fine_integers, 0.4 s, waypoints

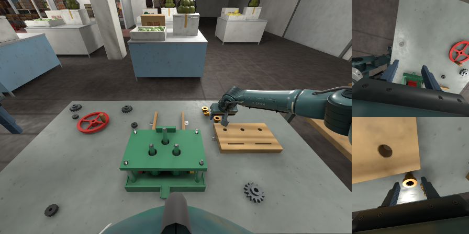R 654 -221 831, 43 1 -90, -2 100 0, 56. L 299 381 1077, 0 1 -100, 100 2 0, 60. Base. Head 0 41. Camera 114 0 1307, 75 0 -66, 0 -100 0
65395,-22147,83138,-199,26931,69,5588,29895,38082,107675,-21902,-22354,-90,6029,0,0,0,1,7193

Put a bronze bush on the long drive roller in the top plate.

65317,-22121,83080,-194,26928,69,1588,29889,38087,107677,-21901,-22357,-89,6029,-2,3,2,29,7199
